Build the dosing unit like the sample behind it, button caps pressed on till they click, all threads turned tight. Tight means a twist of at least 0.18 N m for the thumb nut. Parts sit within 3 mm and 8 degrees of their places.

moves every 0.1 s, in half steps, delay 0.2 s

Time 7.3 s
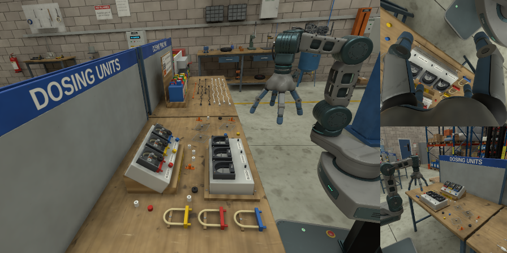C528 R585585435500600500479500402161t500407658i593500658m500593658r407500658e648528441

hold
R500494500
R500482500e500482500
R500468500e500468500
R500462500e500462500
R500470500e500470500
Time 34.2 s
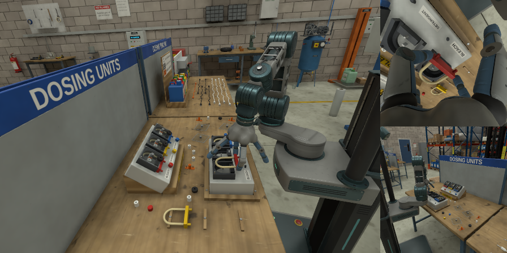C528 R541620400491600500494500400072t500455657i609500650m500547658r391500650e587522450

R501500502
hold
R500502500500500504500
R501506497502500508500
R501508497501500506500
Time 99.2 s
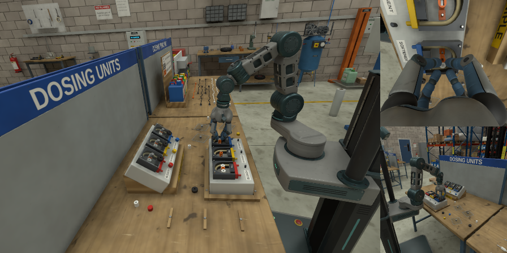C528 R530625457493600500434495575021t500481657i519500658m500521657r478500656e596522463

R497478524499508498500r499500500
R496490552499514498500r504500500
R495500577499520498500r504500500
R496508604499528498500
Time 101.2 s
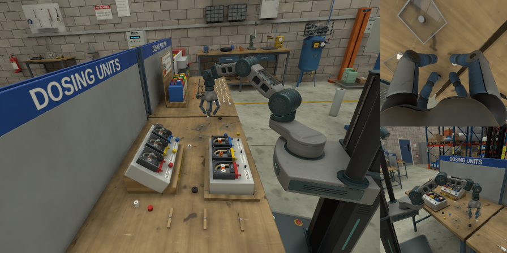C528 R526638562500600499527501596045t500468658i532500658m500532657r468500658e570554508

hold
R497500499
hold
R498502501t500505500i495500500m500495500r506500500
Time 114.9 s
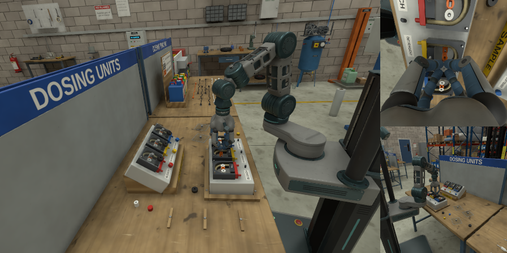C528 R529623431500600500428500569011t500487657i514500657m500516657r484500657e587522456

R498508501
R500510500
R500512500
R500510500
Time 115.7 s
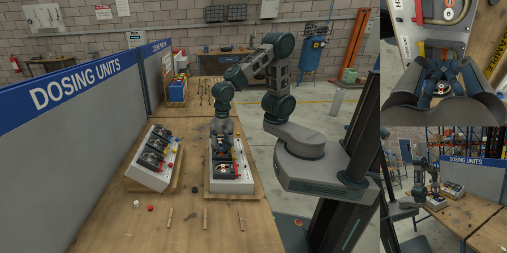C528 R529626431500600500428500569011t500487657i514500657m500516657r484500657e585523455

R500496500t500501500i499500500m500499500r501500500
Rt500498500i502500500m500502500r498500500
R500498500500498500500t500496500i504500500m500504500r496500500
R500500500t500496499i504500499m500504499r496500499
hold
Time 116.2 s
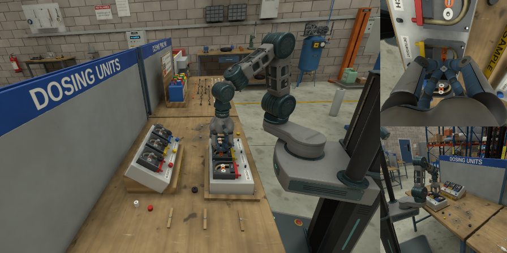C528 R529625431500600500429500570013t500485658i515500658m500517658r483500657e586523455

Rt500497500i503500500m500501500r499500500
hold
R500498500r500500501
R500488500
R500476500t500499500
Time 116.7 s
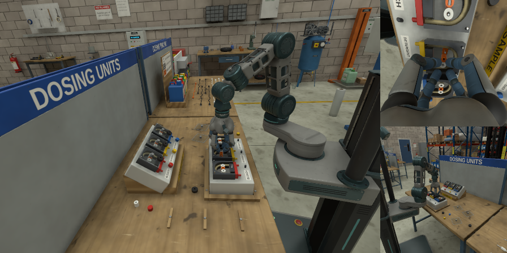C528 R529625431500600500428500569022t500480657i520500657m500521657r480500657e586523455

R500466500
R500460500
R500466500
R500474500
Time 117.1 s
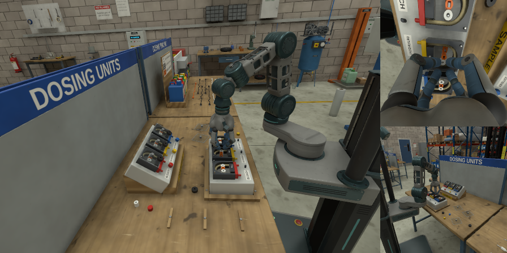C528 R529621431500600500428500569023t500479657i520500657m500521657r480500658e588522456

hold
R500496500
hold
hold
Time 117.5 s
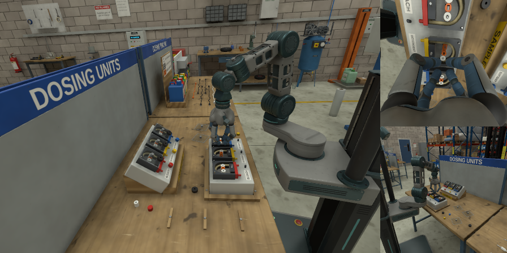C528 R529615431500600500428500569023t500479657i520500657m500521657r480500658e590522457

B500500501
B504500511
B511500528
B518501546
B521501557
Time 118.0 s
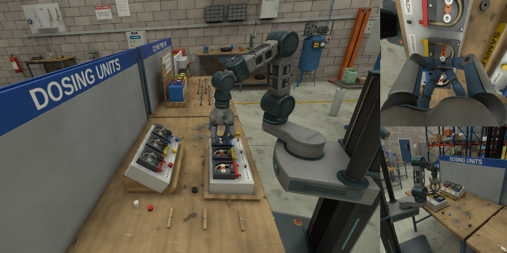C528 R528615429500600500427500568023t500479657i520500657m500521657r480500658e589522457

R499500498 B521501558
B519501550
B514501535
B506500516
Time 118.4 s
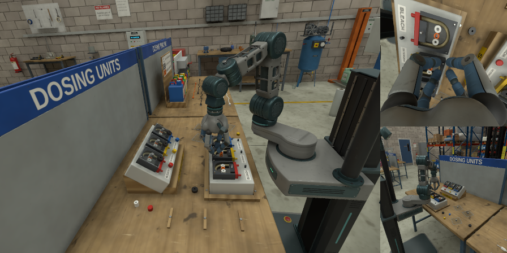C528 R519615414500600500416500555023t500479657i520500657m500521657r480500658e576522451

hold
R504498503
hold
hold
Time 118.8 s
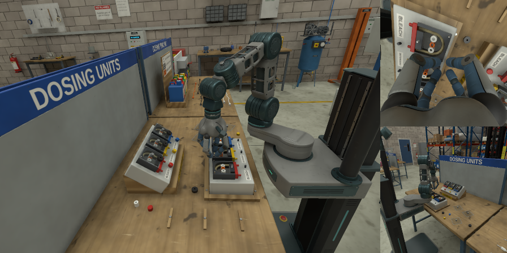C528 R517615409500600500414500551023t500479657i520500657m500521657r480500658e570522448

R500500500
hold
hold
B497500498
B486500493
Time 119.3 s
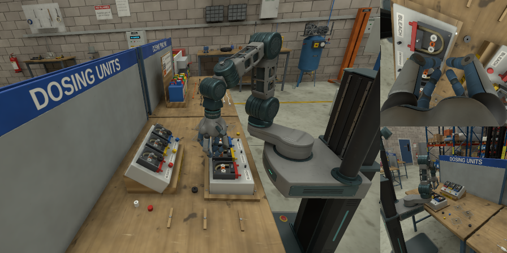C528 R517615409500600500414500551023t500479657i520500657m500521657r480500658e570522448

B475500487
B473500485
B484500489
hold
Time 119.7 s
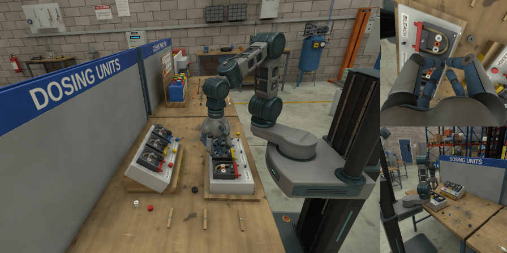C528 R522615411500600500415500553023t500479657i520500657m500521657r480500658e576522449

hold
hold
hold
hold
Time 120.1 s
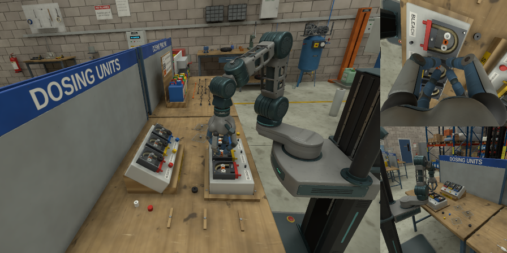C528 R526615413500600500416500555023t500479657i520500657m500521657r480500658e581522450

hold
hold
B500500501
B499500508
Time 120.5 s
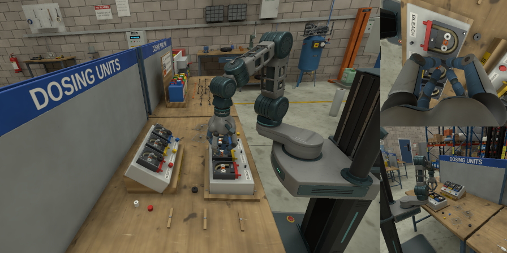C528 R526615412500600500416500554023t500479657i520500657m500521657r480500658e581522449

B498500515
B499500515
hold
hold
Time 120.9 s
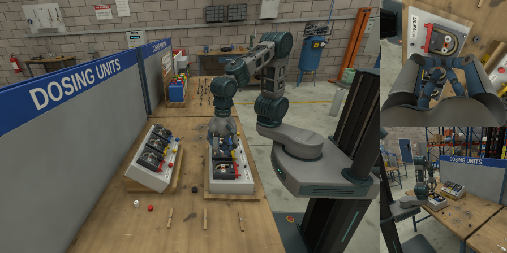C528 R527615410500600500415500552023t500479657i520500657m500521657r480500658e581522448

hold
hold
hold
hold
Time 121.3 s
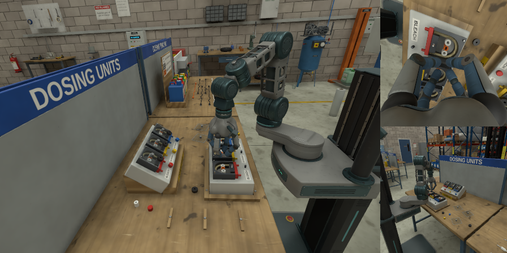C528 R527615409500600500414500551023t500479657i520500657m500521657r480500658e580522448

B501500494
B501500486
B501500483
hold
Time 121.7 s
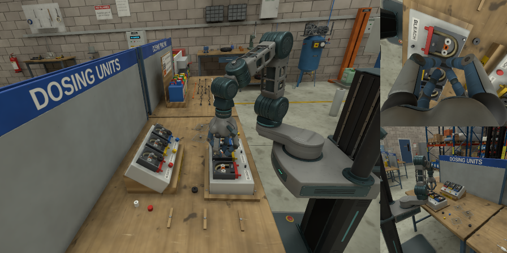C528 R526615410500600500415500552023t500479657i520500657m500521657r480500658e580522448

hold
hold
hold
hold
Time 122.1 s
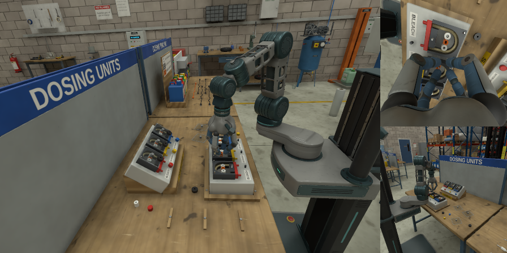C528 R526615413500600500416500554023t500479657i520500657m500521657r480500658e581522450

hold
B499500507
B498500515
B499500517
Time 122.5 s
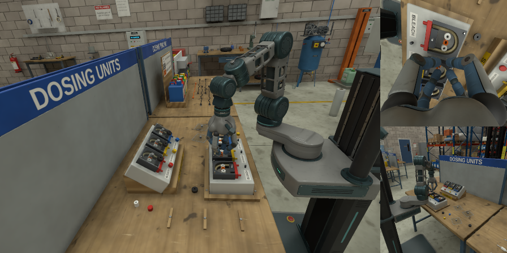C528 R526615412500600500416500554023t500479657i520500657m500521657r480500658e581522449

hold
hold
hold
hold
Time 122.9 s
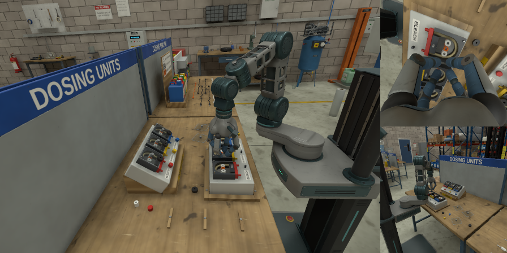C528 R527615409500600500414500551023t500479657i520500657m500521657r480500658e580522448

hold
hold
B501500495
B501500487
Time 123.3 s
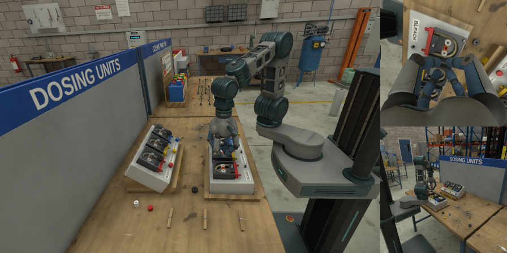C528 R527615409500600500414500551023t500479657i520500657m500521657r480500658e580522448

B501500483
hold
hold
hold
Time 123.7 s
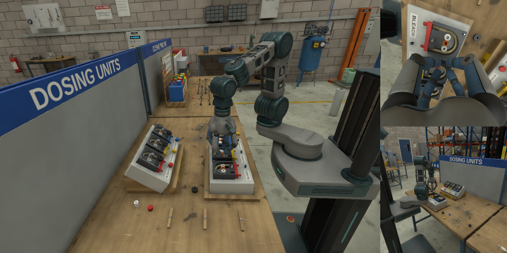C528 R526615413500600500416500554023t500479657i520500657m500521657r480500658e581522449

hold
hold
hold
B500500506
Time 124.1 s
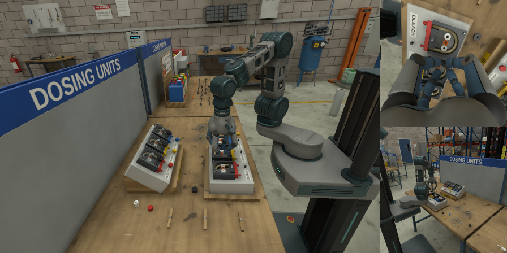C528 R526615412500600500416500554023t500479657i520500657m500521657r480500658e581522449

B499500514
B499500516
hold
hold
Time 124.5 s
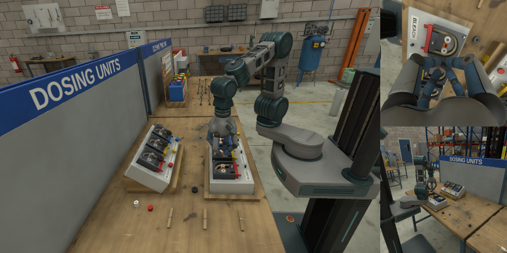C528 R526615410500600500415500552023t500479657i520500657m500521657r480500658e581522449

hold
hold
B500500500
B500500496
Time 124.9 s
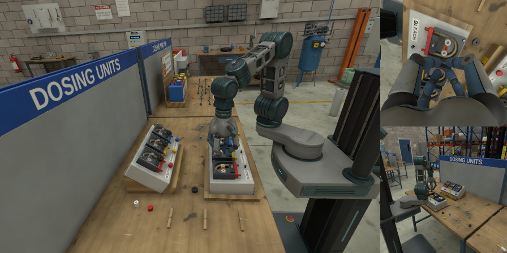C528 R527615409500600500414500551023t500479657i520500657m500521657r480500658e580522448

B501500488
B501500483
B500500488
hold
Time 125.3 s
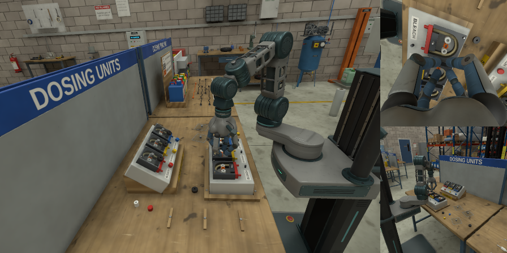C528 R526615411500600500415500553023t500479657i520500657m500521657r480500658e581522448

hold
hold
hold
hold
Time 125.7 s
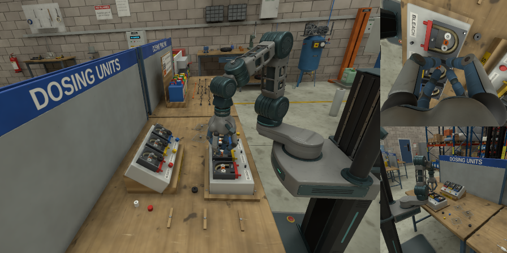C528 R526615413500600500416500554023t500479657i520500657m500521657r480500658e581522450

B500500502
B500500510
B499500516
B499500514
hold
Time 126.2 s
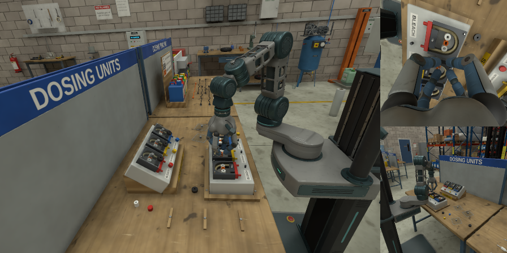C528 R526615412500600500416500554023t500479657i520500657m500521657r480500658e581522449

hold
hold
hold
hold
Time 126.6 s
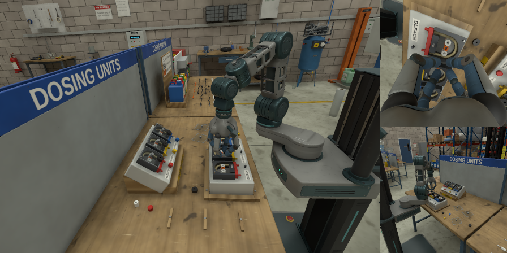C528 R527615409500600500414500551023t500479657i520500657m500521657r480500658e580522448

B500500493
B501500485
B501500483
hold
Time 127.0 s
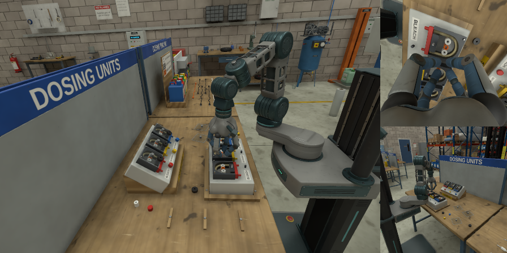C528 R527615410500600500415500552023t500479657i520500657m500521657r480500658e581522448

hold
hold
hold
hold
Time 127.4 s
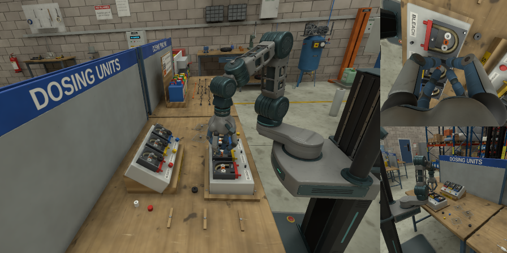C528 R526615413500600500416500555023t500479657i520500657m500521657r480500658e581522450

hold
B500500505
B499500513
B499500516
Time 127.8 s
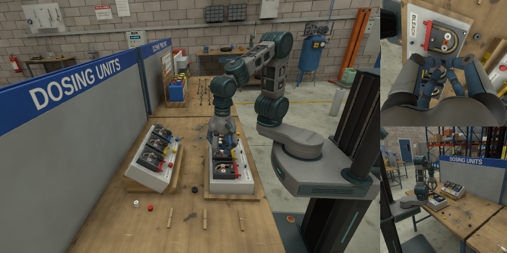C528 R526615413500600500416500554023t500479657i520500657m500521657r480500658e581522450

B500500510
hold
hold
hold
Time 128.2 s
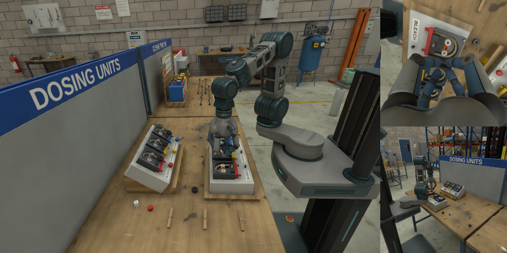C528 R527615409500600500414500551023t500479657i520500657m500521657r480500658e580522448

hold
hold
B500500497
B501500490
B501500483
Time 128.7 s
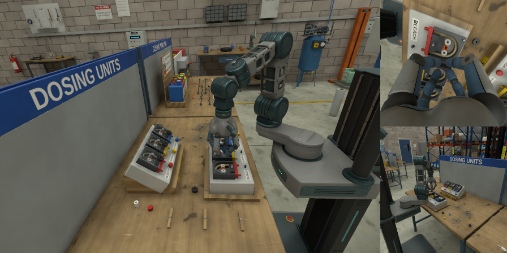C528 R527615409500600500414500552023t500479657i520500657m500521657r480500658e580522448

B500500486
hold
hold
hold
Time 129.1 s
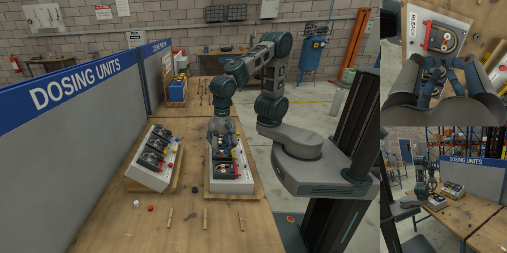C528 R526615413500600500416500555023t500479657i520500657m500521657r480500658e581522450

hold
hold
B500500501
B500500508
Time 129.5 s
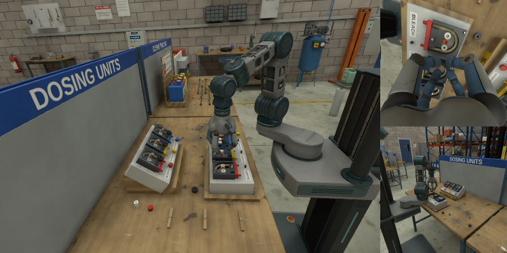C528 R526615413500600500416500555023t500479657i520500657m500521657r480500658e581522450

B499500515
B499500516
hold
hold
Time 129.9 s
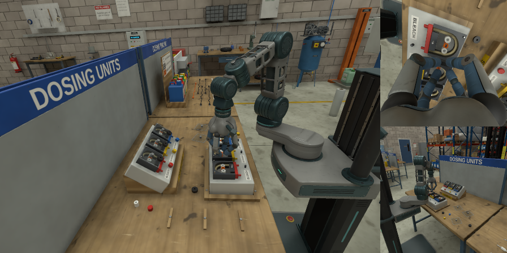C528 R527615410500600500415500552023t500479657i520500657m500521657r480500658e581522449

hold
hold
hold
B500500495
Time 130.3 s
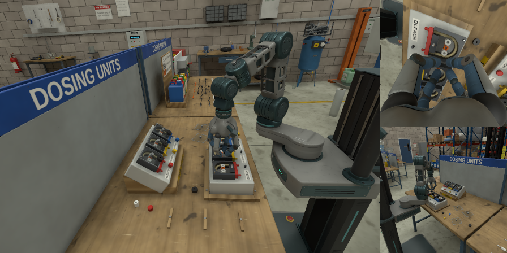C528 R527615409500600500414500552023t500479657i520500657m500521657r480500658e580522448

B501500487
B501500483
hold
hold
